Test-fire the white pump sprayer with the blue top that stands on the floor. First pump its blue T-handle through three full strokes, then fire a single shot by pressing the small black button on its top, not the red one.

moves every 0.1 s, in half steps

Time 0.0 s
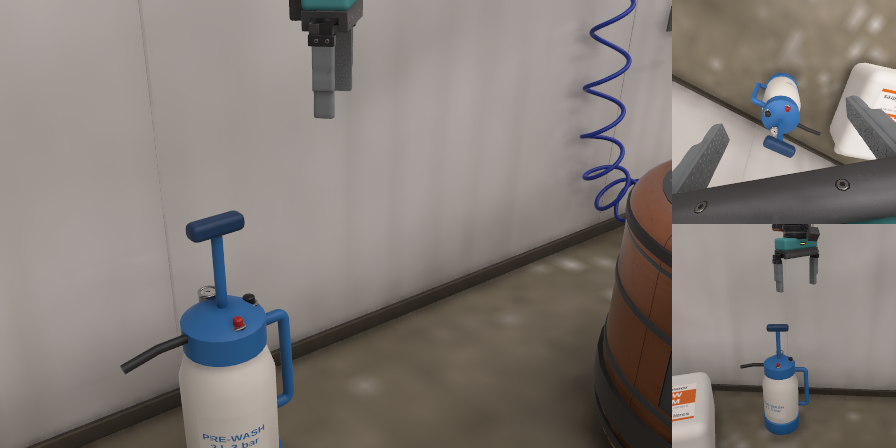C524 R500550434500600500483500402110

R501498502
R492504507500494500500
R475512514500484500500
R454526525500472500500
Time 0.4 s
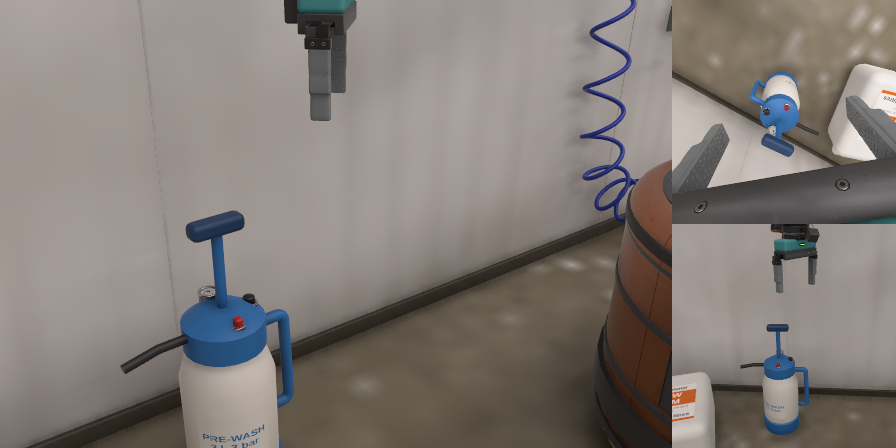C524 R498551435500600500487500401110

R438542535500462500500
R429554541500456500500
R425564543500452500500
R425568543499450503500
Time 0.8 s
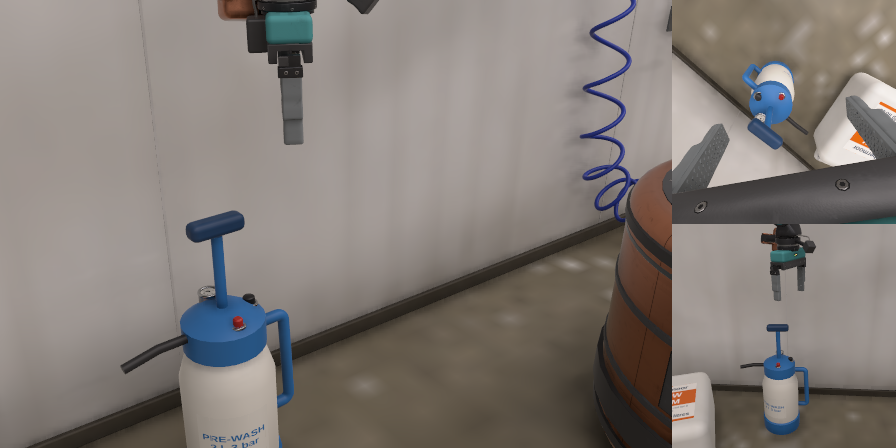C524 R486561441501600500512500401110

R427572540499450503500
R429574540499450503500
R432576538501450502500
R434578538501450502500
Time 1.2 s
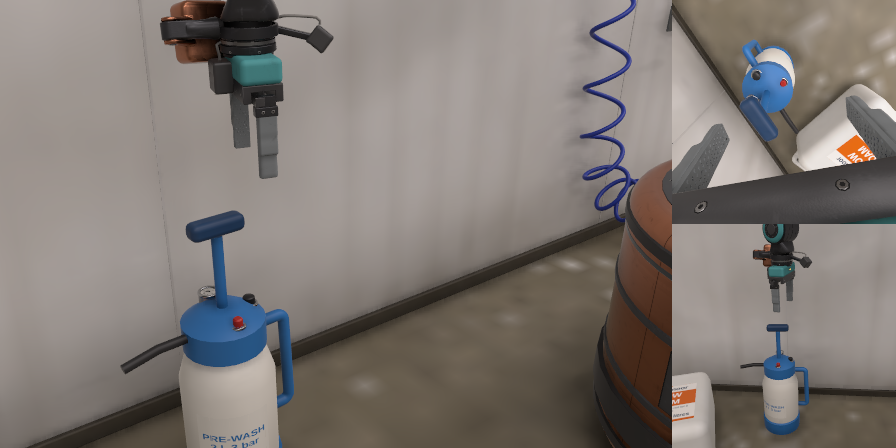C524 R475573447500600500539500408110

R436580537501450502500
R443574533500454500500
R454562525500462500500
R470542518501474502500
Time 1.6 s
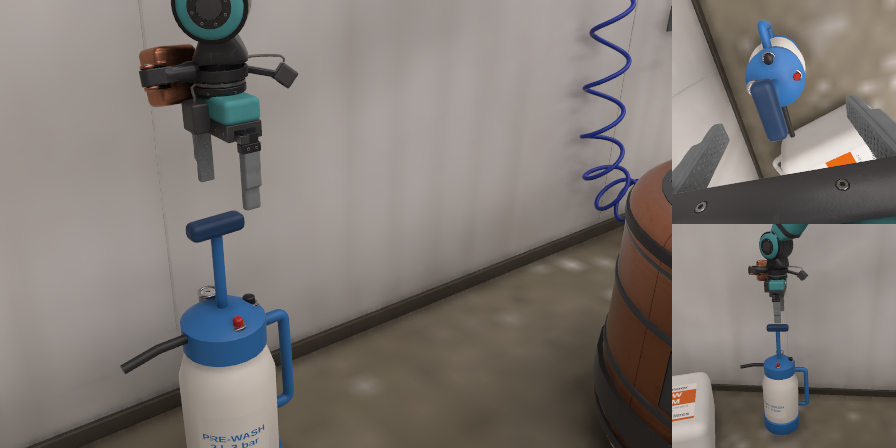C524 R465585452501600500561500421110

hold
hold
R499498503500498500500
hold
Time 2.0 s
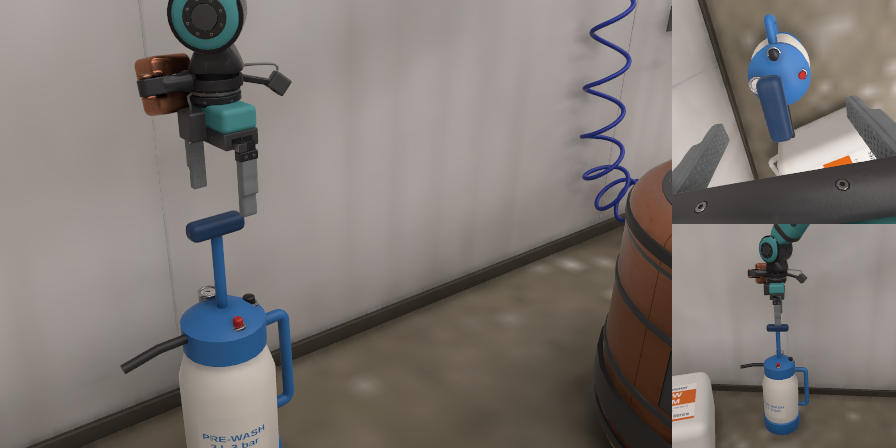C524 R464587452500600500564500423110

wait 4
R503496501
R503494501
hold
hold
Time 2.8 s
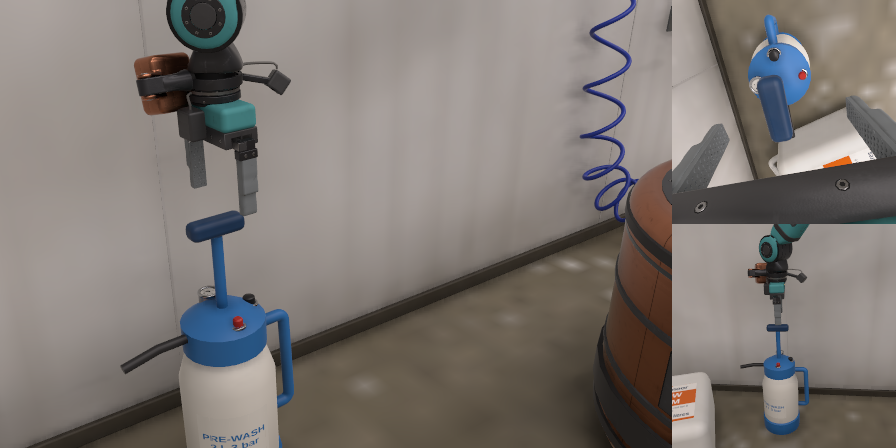C524 R464587453500600500564500423110

hold
R500500500498500501480
R494520502498502501500
R487544506500504500460
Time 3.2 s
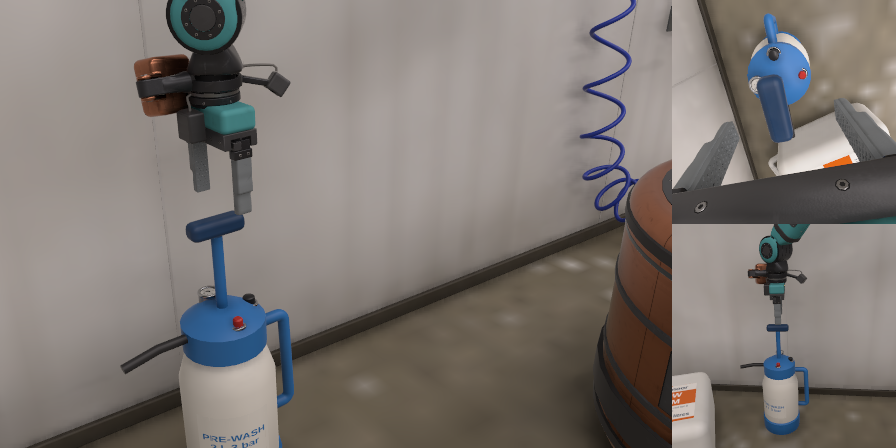C524 R464588453500600500564500423080

R485568507500504500464
R485580507500504500500
R490574503
R496560501
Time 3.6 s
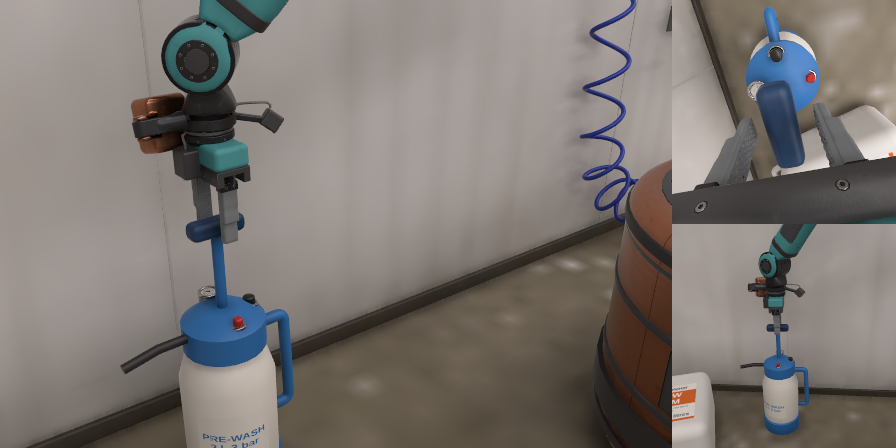C524 R461601453500600500562500422054

R498536501
hold
hold
R503498501501500502460
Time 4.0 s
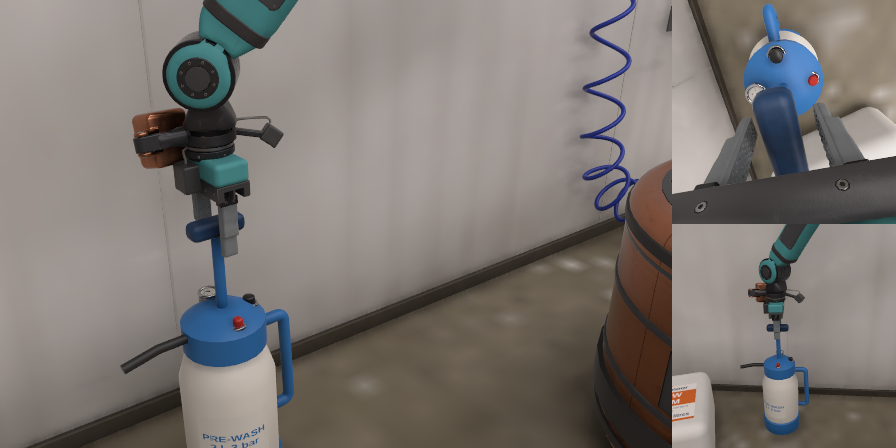C524 R461604453500600500562500422054

R503498501501500502460
R502498499500500500460
R500496500500500500469
hold
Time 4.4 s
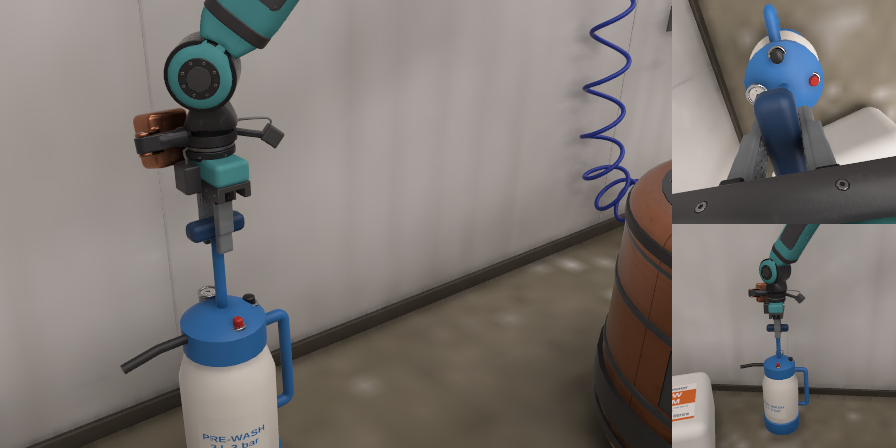C524 R461604454500600500562500422027

hold
R500458500
R500418500
R502374499
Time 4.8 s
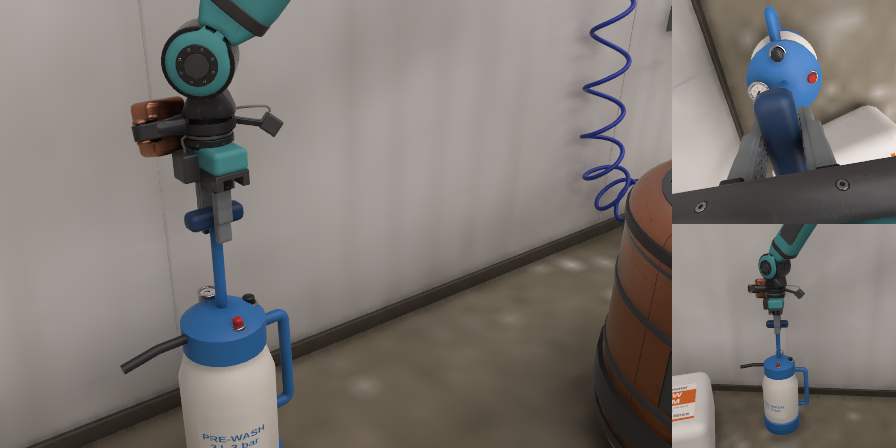C524 R461598454500600500562500422028

R502354499
R502352499
R500372500
R501406502
